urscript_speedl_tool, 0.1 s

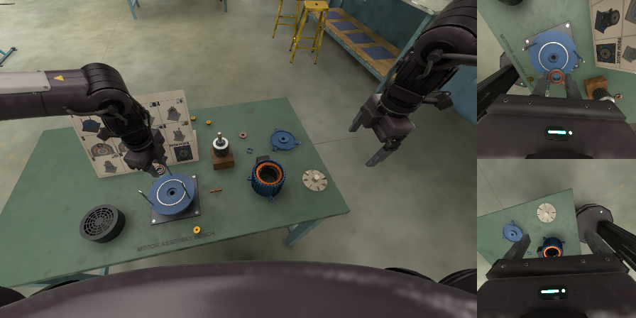R 336 396 323, 0 100 0, 3 0 -100, 110. L -246 492 306, 1 100 0, 21 0 98, 34. Base. Camera 1480, 0 82 57, 100 0 0

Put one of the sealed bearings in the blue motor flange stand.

speedl(in_tool([0.000, 0.000, 0.000, 0.00, 0.00, 0.00]), a=5) # right
rq_move(0) # right
speedl(in_tool([-0.005, -0.016, 0.212, 0.00, -0.01, 0.06]), a=5) # left
rq_move(188) # left
set_base([0.000, 0.000, 0.00])
